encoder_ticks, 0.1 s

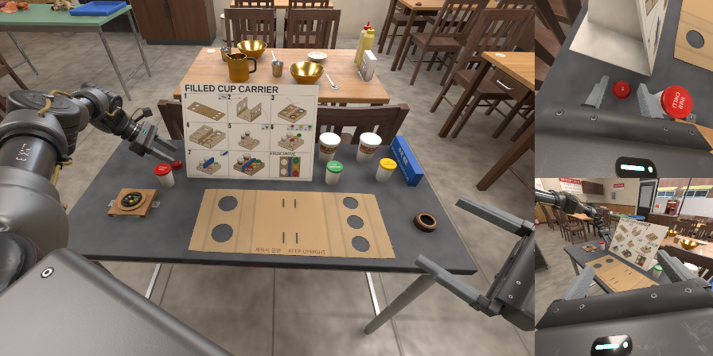R joints 32 56 -32 142 -28 -5 -119, 415 -110 287, 35 93 -7, 91 -32 28, 110. L joints 81 60 -116 35 -45 66 -152, 547 622 55, 36 -59 -73, -86 -51 0, 50. Torso joints 707. Base. Head 27 46. Camera 122 37 604, 62 32 -72, 45 -89 0
2415,2687,1678,3667,1726,1990,692,110,2975,2731,724,2442,1538,2798,316,50,707,0,0,2048,2356,2571

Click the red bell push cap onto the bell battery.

2416,2687,1678,3666,1726,1991,692,110,2958,2721,730,2437,1553,2794,321,50,707,0,0,2048,2356,2571
